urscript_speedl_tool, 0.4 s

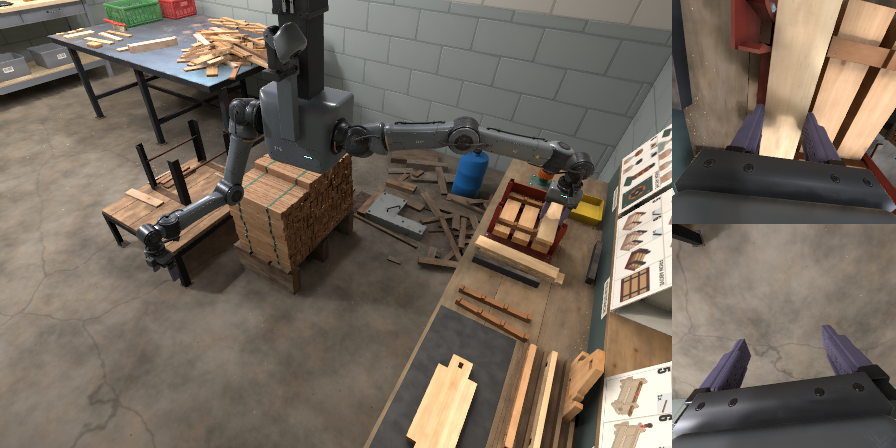R -666 1142 978, 0 100 0, 89 0 -45, 94. L 763 812 966, 0 100 0, -84 0 54, 49. Base. Camera 1746, 1 66 75, 100 -2 0

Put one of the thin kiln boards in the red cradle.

speedl(in_tool([0.000, 0.000, 0.000, 0.00, 0.00, 0.00]), a=5) # right
rq_move(0) # right
speedl(in_tool([0.000, 0.000, 0.000, 0.00, 0.00, 0.00]), a=5) # left
rq_move(87) # left
set_base([0.000, 0.000, 0.000])
